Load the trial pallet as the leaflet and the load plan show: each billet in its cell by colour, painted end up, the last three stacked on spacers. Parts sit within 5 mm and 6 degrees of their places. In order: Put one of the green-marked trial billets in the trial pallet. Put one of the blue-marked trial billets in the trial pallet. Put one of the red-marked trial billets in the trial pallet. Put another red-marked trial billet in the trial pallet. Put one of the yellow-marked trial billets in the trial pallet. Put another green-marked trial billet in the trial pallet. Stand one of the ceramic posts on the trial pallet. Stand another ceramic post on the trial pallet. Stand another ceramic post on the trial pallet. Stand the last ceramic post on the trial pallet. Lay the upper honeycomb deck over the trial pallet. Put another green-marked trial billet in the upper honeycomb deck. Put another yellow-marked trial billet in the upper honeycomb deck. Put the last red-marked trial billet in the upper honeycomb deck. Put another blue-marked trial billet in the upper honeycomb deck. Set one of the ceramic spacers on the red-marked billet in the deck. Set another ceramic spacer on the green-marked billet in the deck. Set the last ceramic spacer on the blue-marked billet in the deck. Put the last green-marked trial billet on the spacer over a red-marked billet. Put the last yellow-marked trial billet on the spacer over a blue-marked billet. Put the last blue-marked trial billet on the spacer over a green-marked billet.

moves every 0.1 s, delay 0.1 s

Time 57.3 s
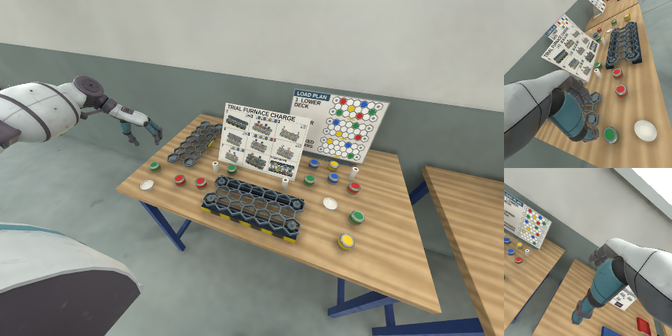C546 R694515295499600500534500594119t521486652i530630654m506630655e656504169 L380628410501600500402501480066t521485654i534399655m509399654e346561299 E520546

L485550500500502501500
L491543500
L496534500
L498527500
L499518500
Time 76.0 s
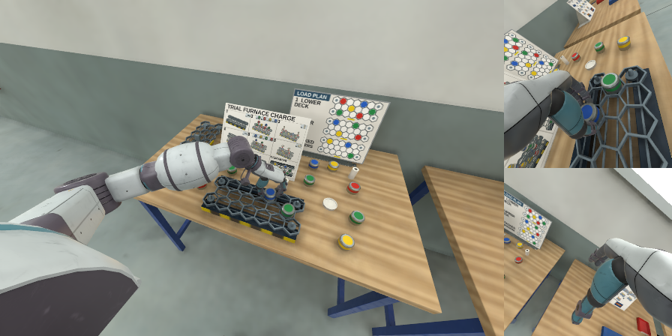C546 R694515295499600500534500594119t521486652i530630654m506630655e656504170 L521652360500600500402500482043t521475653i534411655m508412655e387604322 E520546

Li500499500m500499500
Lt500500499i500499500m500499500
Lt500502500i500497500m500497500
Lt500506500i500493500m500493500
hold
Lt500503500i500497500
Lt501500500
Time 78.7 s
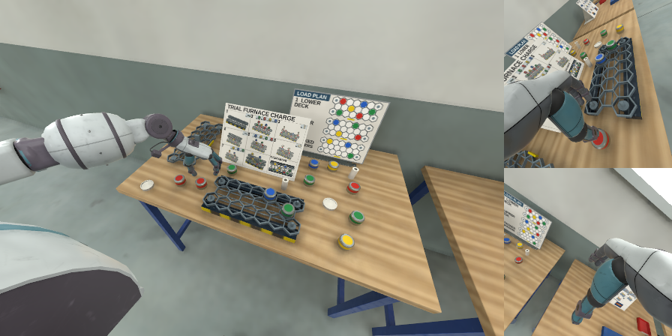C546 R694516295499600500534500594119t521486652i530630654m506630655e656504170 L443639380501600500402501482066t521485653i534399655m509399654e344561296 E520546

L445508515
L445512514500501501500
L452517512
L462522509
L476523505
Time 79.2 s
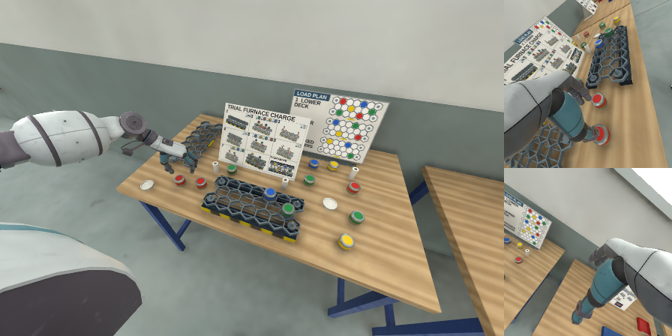C546 R694516295499600500534500594119t521486652i530630654m506630655e656504170 L418646386500600500402500482066t521485653i534399655m509399654e341556292 E520546

L488519502
L496512501
L499505500
L500501500500500500500
hold
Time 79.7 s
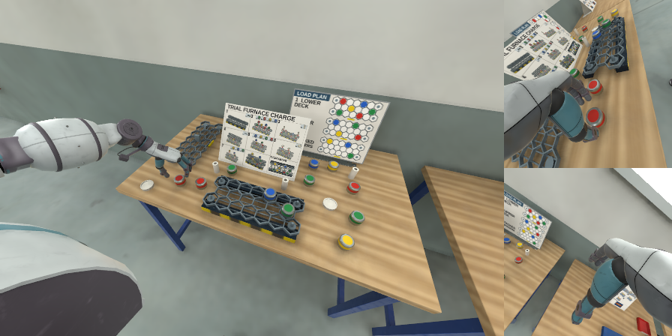C546 R694516295499600500534500594119t521486652i530630654m506630655e656504170 L415652387500600500402500482066t521485653i534399655m509399654e342558293 E520546

hold
L500507500
L500514500t500497500i500502500m500501500
L501519499t500494500i500505500m500505500
L501518500
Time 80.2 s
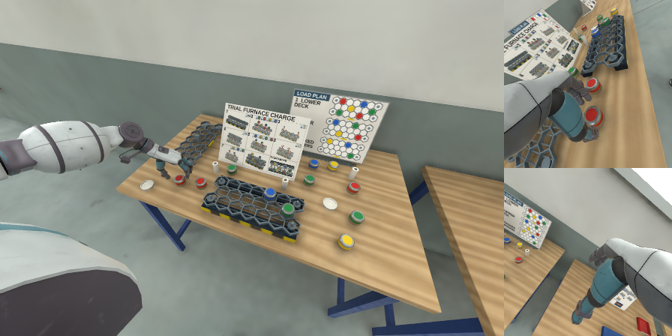C546 R694516295499600500534500594119t521486652i530630654m506630655e656504170 L415656387500600500402500482062t521483653i534401655m509400654e342560293 E520546

L500515500t500495500i500505500m500504500
L499511500t500496500i500505500m500504500
Li500505500m500504500
Lt500497500i500506500m500504500
Lt500496500i500506500m500504500
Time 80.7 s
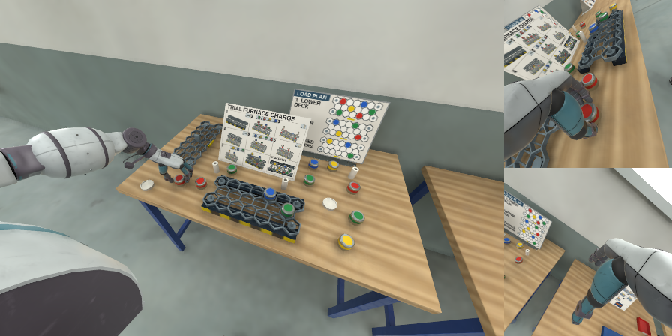C546 R694516295499600500534500594119t521486652i530630654m506630655e656504170 L415661387500600500402500482048t521476653i534409655m509408654e343563294 E520546

Lt500496500i500501500m500504501
Lt500496500m500504500
Lt500496499i499504499m500501499
Lt501487497i499510498m499505498
Lt502477495i498515497m499510497
L500500500t502476495i498515497m499512497
L500496500t502476495i498515497m500512497
L500490500t502476494i498515497
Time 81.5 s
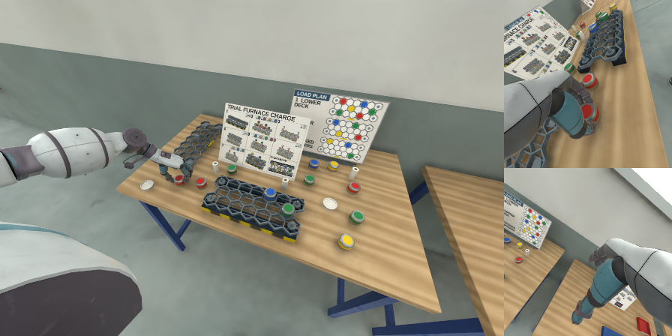C546 R694516295499600500534500594119t521486652i530630654m506630655e656504170 L415661387500600500402500483041t521473653i534411655m508411654e343563293 E520546

L503479499t502475494
L509466497500501500500
L520459492500503500500
L533461486500505500500
L543469480500506500500
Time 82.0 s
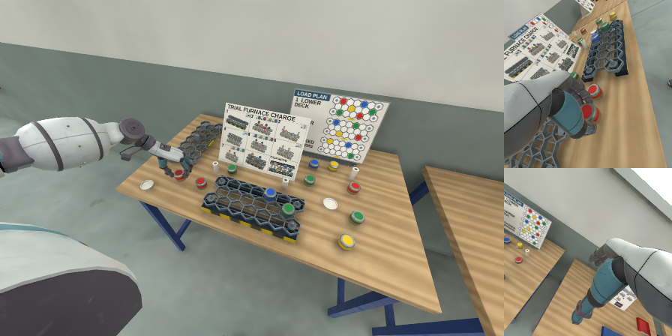C546 R694515295499600500534500594119t521486652i530630654m506630655e656504170 L422646384500600500401500486041t521473653i534412655m509411654e342557293 E520546

L547477478500506500500
L548483476500506500500e505505508
L549486475499506499500e506509509
L550488474499506499500e508513511
L550490473500505499500
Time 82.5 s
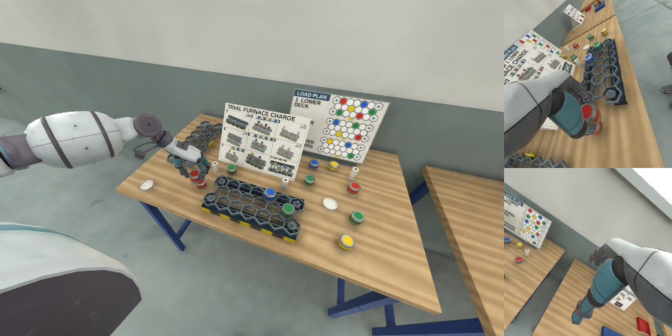C547 R694515295499600500534500594119t521486652i530630654m506630655e656503169 L449638370499600500400499498041t521473653i534412655m509411654e344560296 E520546

L550492474500505499500
L550493473500505499500
L551494473500505499500
L550495473500504499500
L550496473499504499500
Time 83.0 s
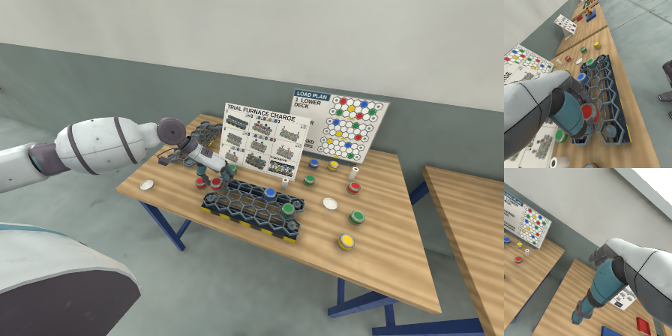C547 R694515295499600500534500594119t521486652i530630654m506630655e656503169 L471635358500600500400500505041t521473653i534412655m509411654e351572303 E520546

L550498472499504500500
L550499472500505500500e527528522
L550500473500505499500e530528522
L550504473500505499500e532529521
L549508473500504499500
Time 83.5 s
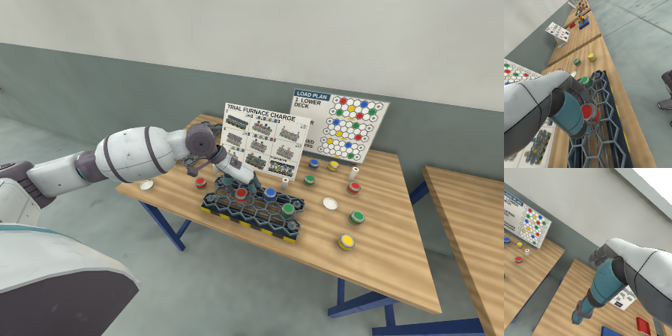C547 R694515294499600500534500594119t521486652i530630654m506630655e656503169 L496636345500600500401500513041t521473653i534412655m509411654e365587313 E520546

L543513476500504500500
L533519481500503500500
L522520489500502499500
L510516494500501499500
L503509498
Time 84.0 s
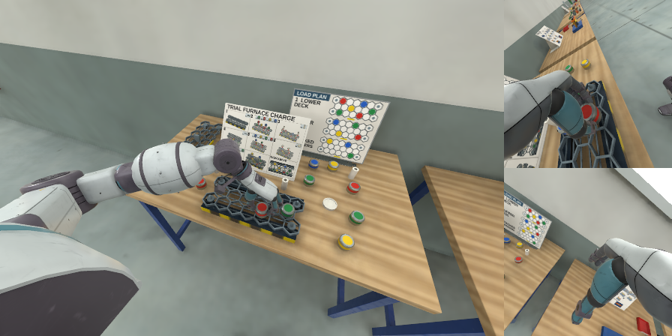C547 R694515294499600500534500594119t521486652i530630654m506630655e656504169 L511646337500600500401500517041t521473653i534412655m509411654e377599318 E520546

hold
hold
hold
L500499500
hold
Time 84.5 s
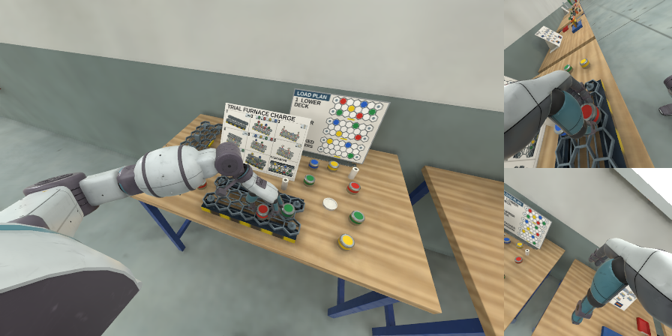C547 R694515295499600500534500594119t521486652i530630654m506630655e656504169 L511647337500600500401500517041t521473653i534412655m509411654e377599317 E520546

hold
L500502500
L500506500
L500509500
L500508500
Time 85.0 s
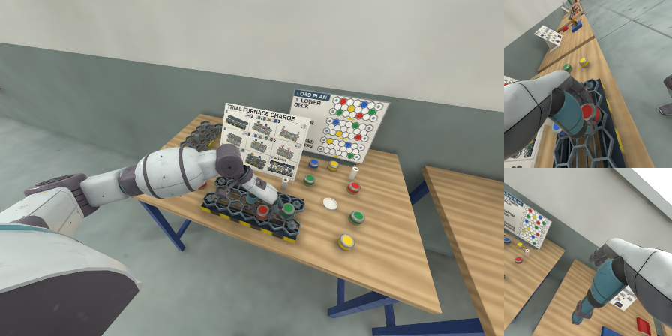C547 R694515295499600500534500594119t521486652i530630654m506630655e656504169 L511650337500600499402500517041t521473653i534412655m509411654e377600317 E520546

L500505500
L500504500t501481496i499511498m500509497
L500502500t500494499i500504499m500503499
L500501500t500501500i500499500m500499500
hold
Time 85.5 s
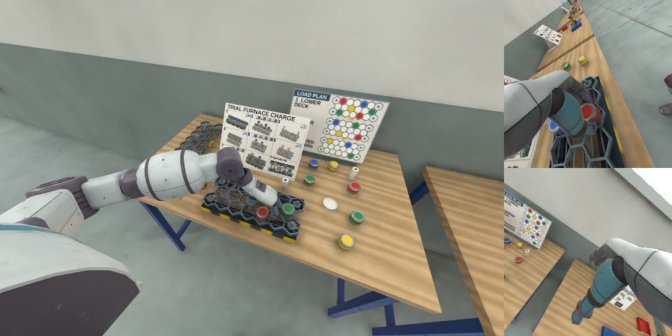C546 R694515295499600500534500594119t521486652i530630654m506630655e656504170 L511652337501600500401501517045t521475653i534411655m509410654e377601316 E520546

Li499499500m500499500
Lt500501500i500499500m500499500
Lt500502500i500497500m500497500
Lt500506500i500492500m500493500
Li500494500m500495500
Lt500503500m500498500
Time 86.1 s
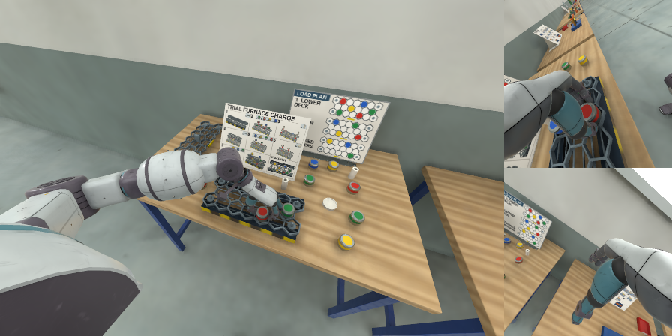C546 R694515295499600500534500594119t521486652i530630654m506630655e656504170 L511652337500600500401501517054t521479653i534405655m509404655e377601316 E520546

Li499500500
L500496500i500501500
L500490500
L499480501
L497469502500499500500
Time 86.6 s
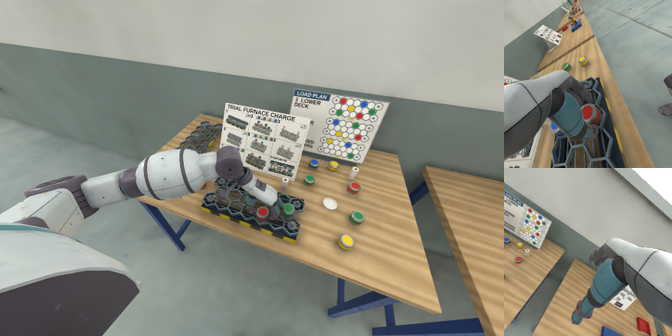C546 R694515295499600500534500594119t521486652i530630654m506630655e656504169 L511648337501600500401501517057t521481653i534404655m509404655e377600317 E520546

L489466508500496501500t501503500i500497500m500497500
L477470516500492501500t501505500i500495500m500495500
L465479525500488500500
L456488530500486500500
L452495532500485500500t500501500
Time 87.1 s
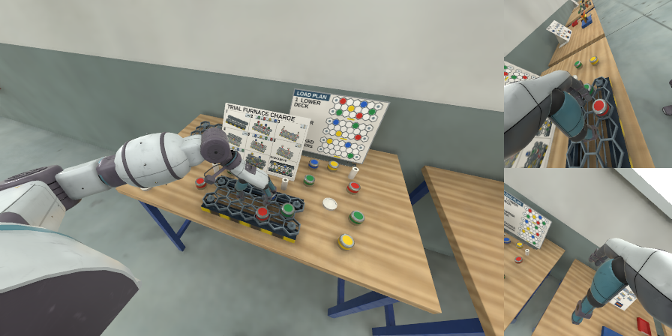C546 R694516295499600500534500594119t521486652i530630654m506630655e656504169 L499636346500600500400500502066t522485653i534399655m509399655e366588314 E520546

L452498532500486500500
L452501532500487500500
L452502532500488500500e472466480
L451503532500488500500
L451504532501487500500
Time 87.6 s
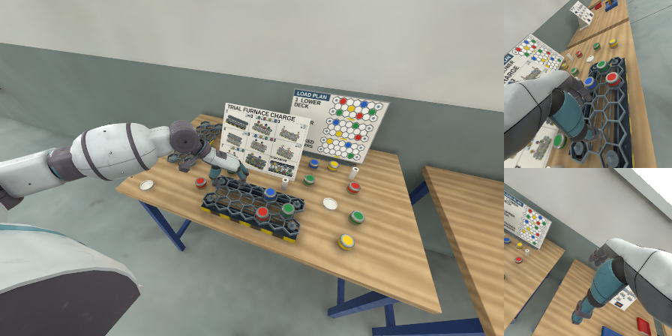C546 R694515294499600500534500594119t521486652i530630654m506630655e656504169 L474635362500600499402500480066t522485653i534399655m509399655e351572303 E520546

L451506531501486500500
L451507530500486501500
L451511529500485501500
L453514529501484500500
L459521524501486500500
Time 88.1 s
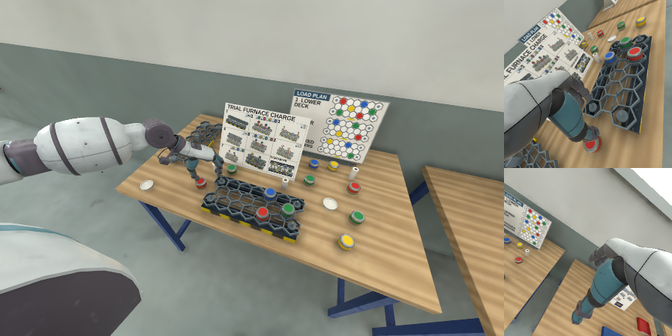C546 R694515294499600500534500594119t521486652i530630654m506630655e656504169 L450640377500600500410500455066t522485653i534399655m509399655e343560295 E520546

L470526517501490500500
L482527510500494501500
L492522504500497501500
L498513501
hold
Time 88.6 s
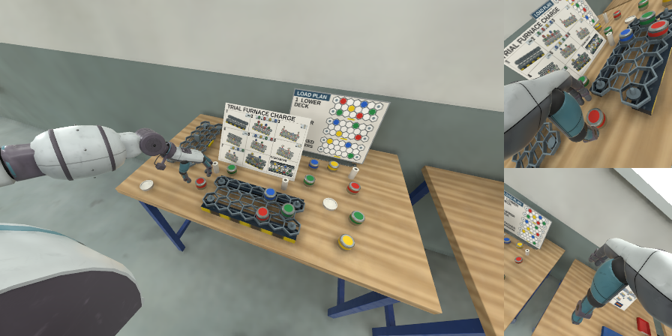C547 R694515294499600500534500594119t521486652i530630654m506630655e656504169 L441651382500600499416500446066t522485653i534399655m509399655e343560293 E520546

hold
hold
hold
L500507501
L500514501t500498500i500502500m500502500
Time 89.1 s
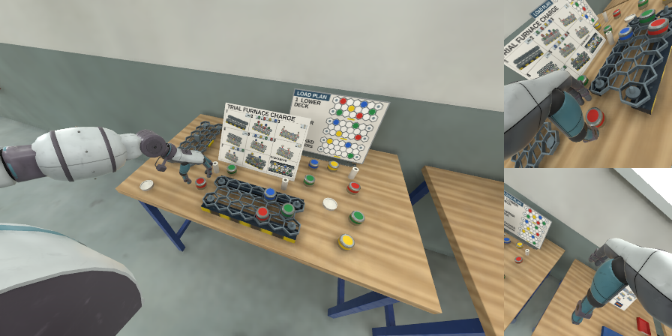C546 R694515294499600500534500594119t521486652i530630654m506630655e656504169 L441652382500600500416500446066t522485653i534399655m509399655e343561294 E520546

L501519500t500494500i500505500m500505500
L500518500m500505500
L500515500i500505500m500505500
L500510500t500496500i500506500m500505500
L500505500i500506500m500505500
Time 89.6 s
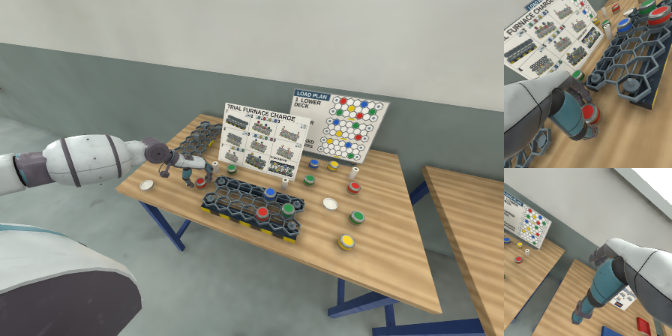C546 R694515294499600500534500594119t521486652i530630654m506630655e656504169 L441660382500600500416500446053t522479653i534406655m509406655e344565294 E520546

Lt500496500i500506500m500505500
Lt500496500i500507500m500505500
Lt500496500i499501500m500505500
Lt500501500m500500499
Lt500491499i499507499m500504499
Lt501482496i499513497m500508497
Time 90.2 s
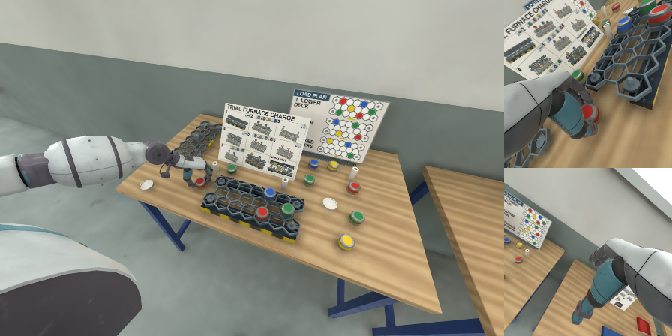C546 R694515294499600500534500594119t521486652i530630654m506630655e656504169 L441660382500600500416500446043t522475653i534411655m509411654e344566294 E520546

Lt502474494i499516496m500513496
hold
L500496500t502475494i498516496m499513496
L500490500
L503477500
L507462499
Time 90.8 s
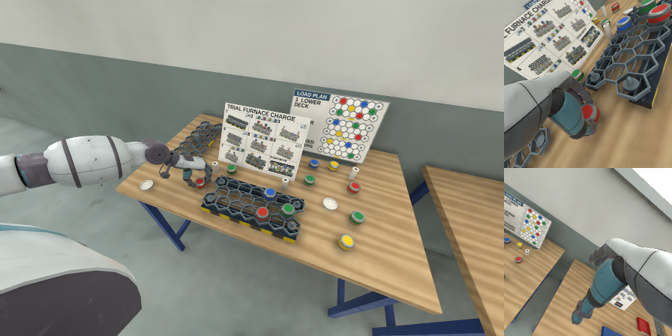C547 R694515294499600500534500594119t521486652i530630654m506630655e656504169 L441659382500600500416500446041t522474653i534412655m509412654e344564294 E520546

L518454497
L532456493500499500500
L544466489
L551475488500500500500e514520517
L554486489500502500500e519528521
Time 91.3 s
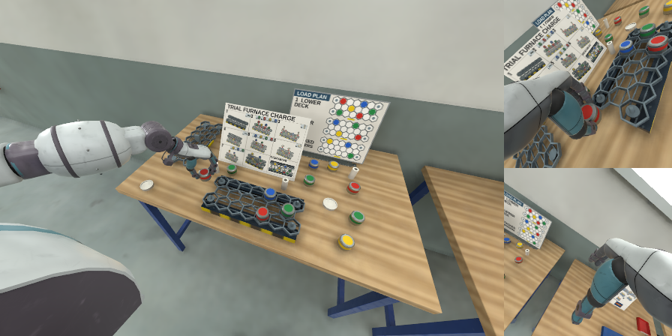C546 R694515294499600500534500594119t521486652i530630654m506630655e656503170 L455640379500600500416500446041t521474653i534413655m509412654e346565298 E520546

L556494491500503499500e525535524
L550505493500503499500e526537522
L538516496500503500500e523533517
L523520499e517524510
L511518500e509514503
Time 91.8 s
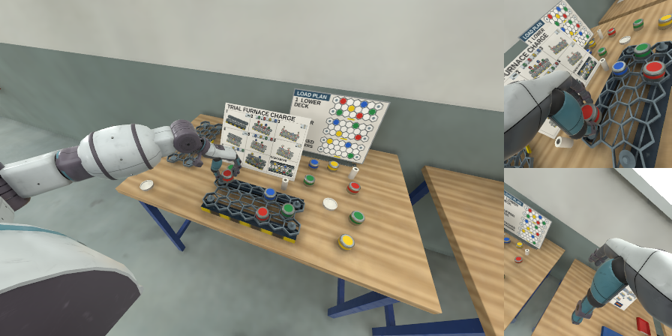C547 R694515294499600500534500594119t521486652i530630654m506630655e656503169 L478642375500600500414499450041t522474653i534413655m509412654e357582307 E520546

L503511500e503506500
hold
hold
hold
hold
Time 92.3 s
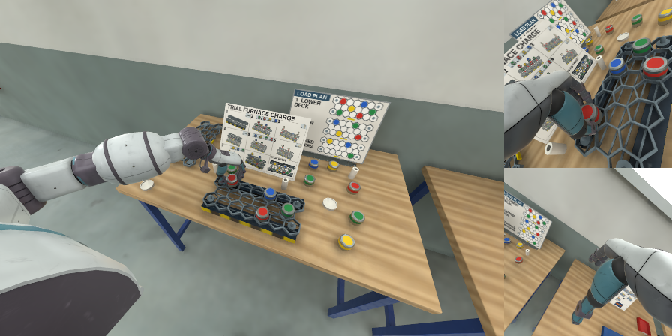C547 R694515294499600500534500594119t521486652i530630654m506630655e656504169 L480647376500600500414500450041t521474653i534413655m509412654e358584307 E520546

L501503499
L501506499
L501509499
L501507500
L501506500
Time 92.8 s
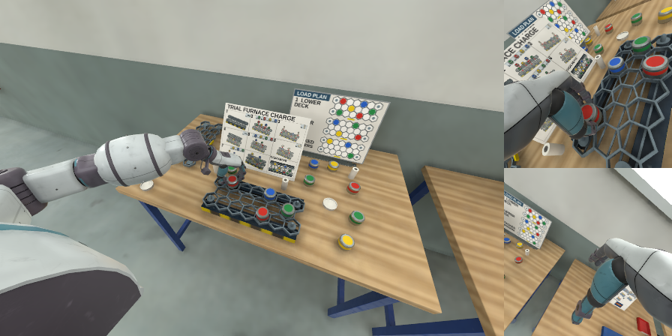C547 R694515295499600500534500594119t521486652i530630654m506630655e656504169 L480650376500600500414500450041t521474653i534413655m509412654e359585307 E520546

L500505500t502480496i499511498m500509498
Lt500493499i500504499m500503499
L500501499t500501500i500499500m500500499
Lm500500499
Lt500501500m500499500
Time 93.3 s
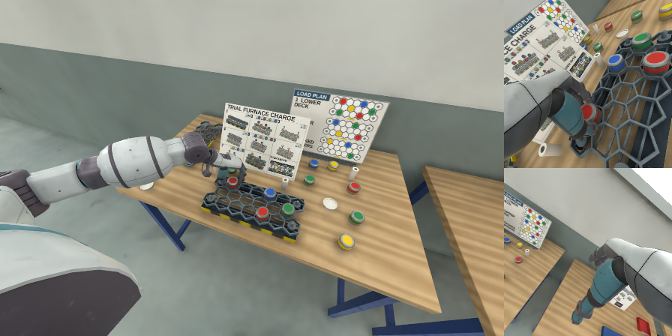C546 R694516295499600500534500594119t521486652i530630654m506630655e656504170 L480652376500600500414500450045t521476653i534411655m509411654e359586307 E520546

Li500499500
Lt500503500i500497500m500497500
Lt500506500i499491500m500493500
Li499493500m500493500
Lt500502500i500497500m500496501
Lt500499500m500499500
L500496500
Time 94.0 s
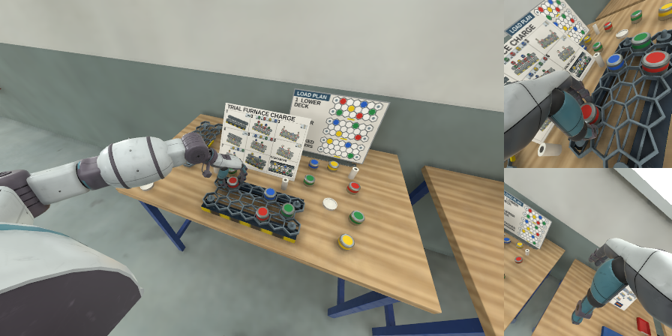C546 R694515295499600500534500594119t521486652i530630654m506630655e656504170 L480652376500600500414500450058t521482653i534403655m509403655e359586307 E520546

L500489500
L501479500500501500500
L504469499
L514467493500503500500t500503500i500497500m500497500
L529471485500505500500t500505500i500495500m500495500
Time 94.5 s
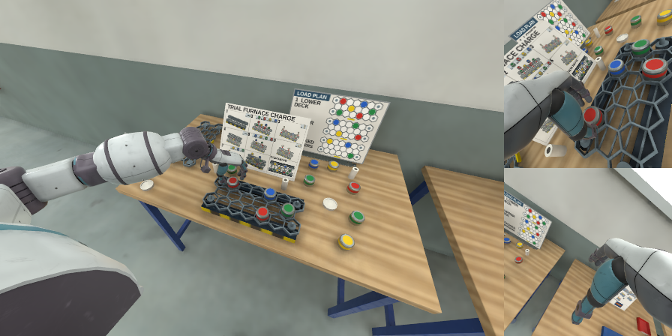C546 R694515295499600500534500594119t521486652i530630654m506630655e656504170 L481643375500600500413500450057t521480653i534404655m509403654e359583309 E520546

L541480478500507500500
L548486475500508500500
L551492472499508500500e532521522
L552496471499508500500
L551498471500508500500
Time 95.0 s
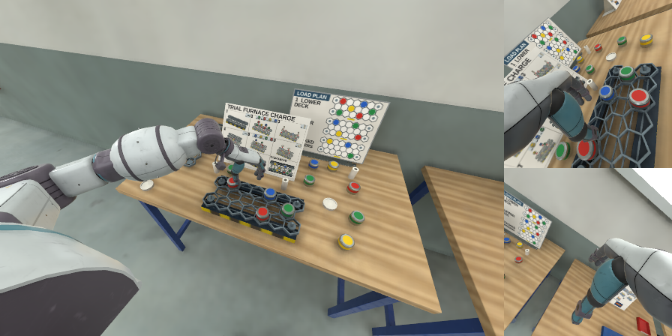C546 R694515295499600500534501594119t521486652i530630654m506630655e656503170 L503635363500600500408500462066t521485653i534399655m509399654e373593318 E520546

L551499470500507500500
L551500469500506500500
L551501470500506499500
L551502470500506499500
L550502469500506500500
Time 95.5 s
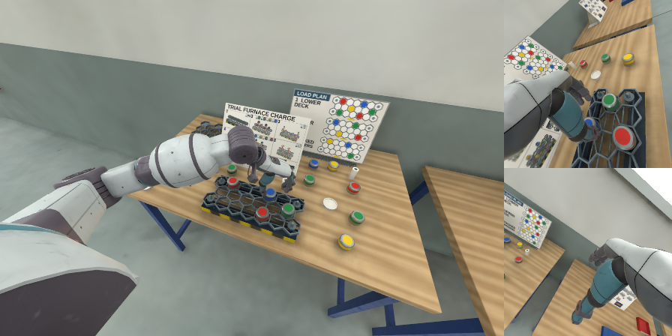C546 R694515295499600500534500594119t521486652i530630654m506630655e656503170 L528635348500600500404500473066t521485653i534399655m509399654e395605327 E520546

L550503469500505500500
L550503470500505499500e549516511
L550504469500505499500
L550504469500506500500
L550506469501506500500
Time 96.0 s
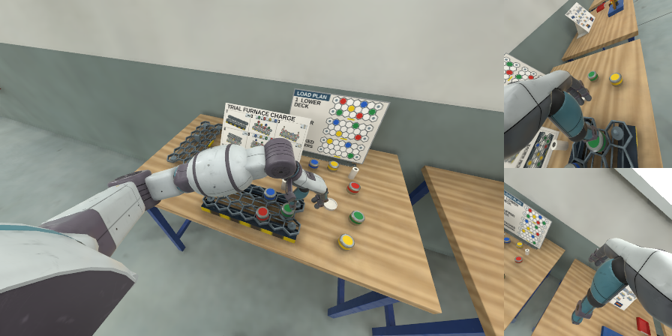C546 R694515294499600500534500594119t521486652i530630654m506630655e656503170 L553636333500600500402500482066t521485653i534399655m509399654e420614332 E520546

L550507470501506499500
L550511469500506499500
L549513471500506500500
L543518474500505500500
L534524480500504499500
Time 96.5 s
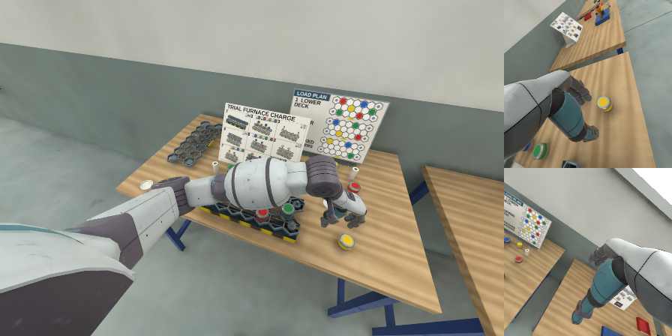C546 R694515294499600500534500594119t521486652i530630654m506630655e656503170 L578641318499600500400499492066t521485653i534399655m509399654e446620331 E520546

L521525487500503499500
L510521494
L502512498
L499506500
hold
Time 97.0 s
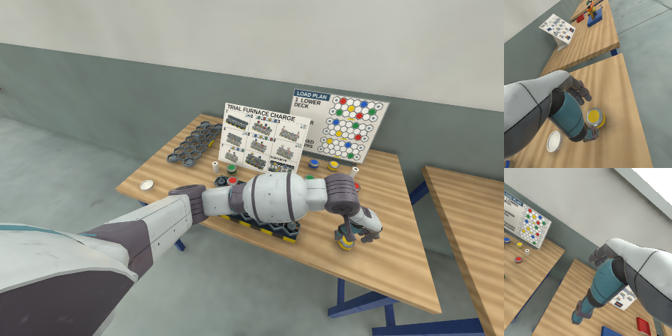C546 R694515294499600500534500594119t521486652i530630654m506630655e656504169 L586651313499600500400499496066t521485653i534399655m509399654e450624328 E520546

hold
hold
L501507499
L501514499t500497500i499502500m500501500
L500520499t500494500i499505500m500505500
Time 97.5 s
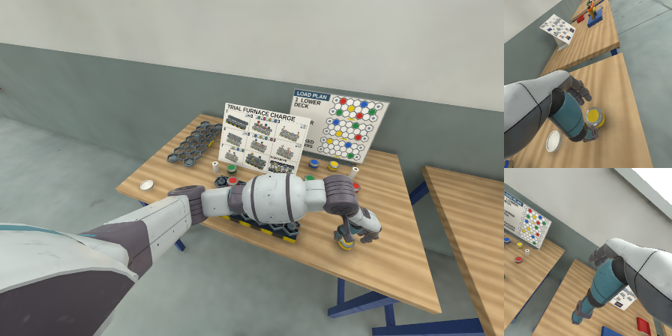C546 R694515294499600500534500594119t521486652i530630654m506630655e656504170 L587653313500600500400500495066t521485653i534399655m509399654e450625327 E520546

L500518500t500494500e495503496
L500515500t500495500i500505500m500505500e496502498
L500510501t500496500i500505500m500505500
Lt500497500i500506500m500505500
Lt500497500i500506500m500504500
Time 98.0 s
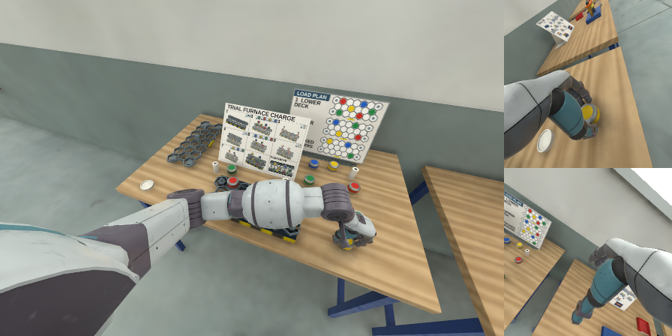C546 R694516295499600500534500594119t521486652i530630654m506630655e656504170 L586660313500600500400500495051t521477653i533407655m509406654e449626325 E520546

Lt500496500i500506500m500504500
Lt500496500i500501499m500504500
Lt500501500m500504500
Lt500495499i500505499m500501500
Lt501485497i499511499m500506498
Lt502475494i499515497m500510496
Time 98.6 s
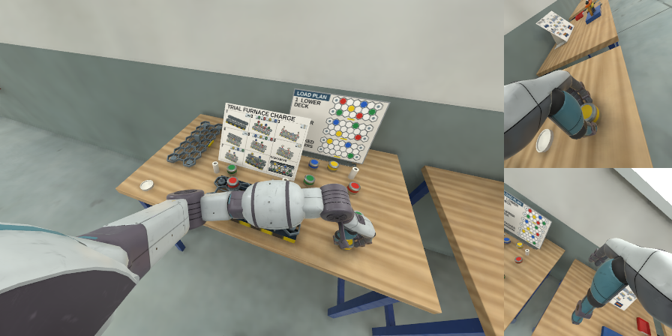C546 R694515295499600500534500594119t521486652i530630654m506630655e656504169 L587660313500600500400500495043t521474653i534411655m509411654e449626325 E520546

Lt502474494i498515497m500511496
L500496500i498515497m500512497
L500489500
L496477501
L491462504
L479455510500501500500
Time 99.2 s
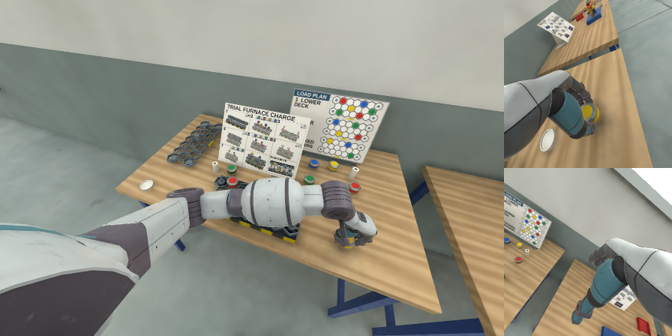C547 R694515294499600500534500594119t521486652i530630654m506630655e656504169 L584650314500600500400500496041t521474653i534412655m509412654e448624328 E520546

L467457516
L455466521500502500500
L450474523
L448479524
L447483525499501501500
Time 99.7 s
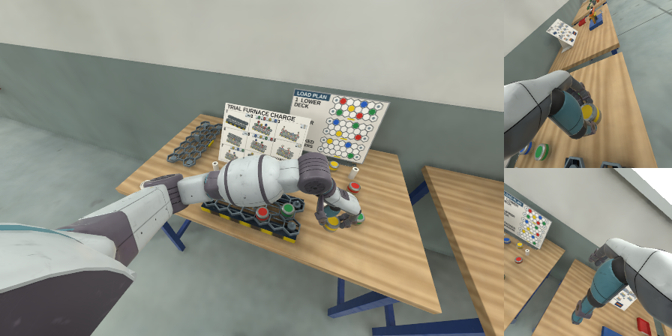C547 R694515294499600500534500594119t521486652i530630654m506630655e656504169 L564637323501600501400501498041t521474653i534412655m509412654e429615333 E520546

L447485526
L446488526499501501500t503474493e444476498
L446490525e444475495
L445492526500501500500
L445494526
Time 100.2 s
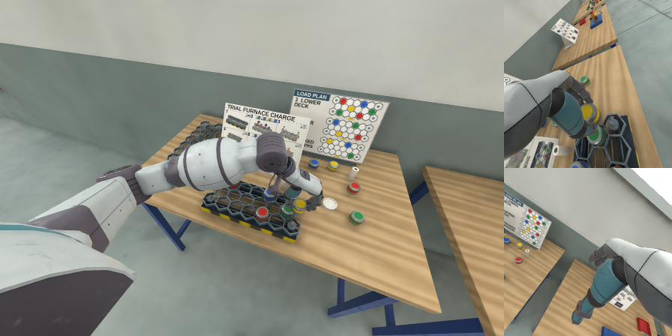C547 R694515295499600500534500594119t521486652i530630654m506630655e656504169 L538632336501600500400501499041t521473653i534412655m509411655e401604331 E520546

L445495526
L446498526
L446502526
L447508525
L449513525
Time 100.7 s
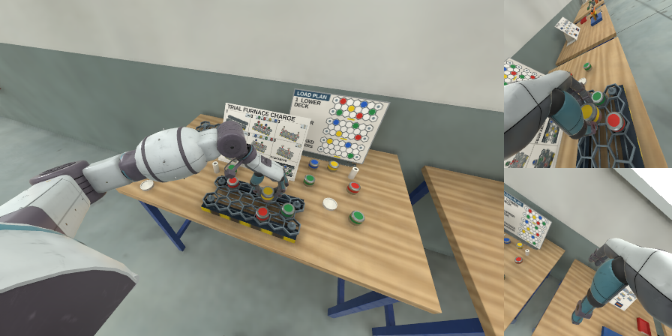C547 R694516295499600500534500594119t521486652i530630654m506630655e656504169 L511633349501600500400501500041t521473653i534412655m509411655e376592321 E520546

L456521521
L467527515500500501500
L480528508
L492522504
L498512502
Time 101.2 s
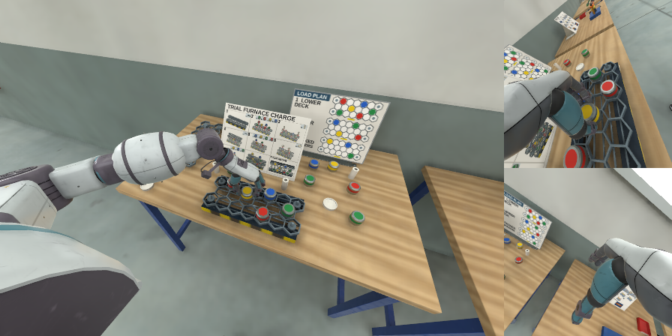C547 R694515295499600500534500594119t521486652i530630654m506630655e656504169 L496646356500600500400500500041t521473653i534412655m509411655e367590313 E520546

hold
hold
L500498499
hold
hold
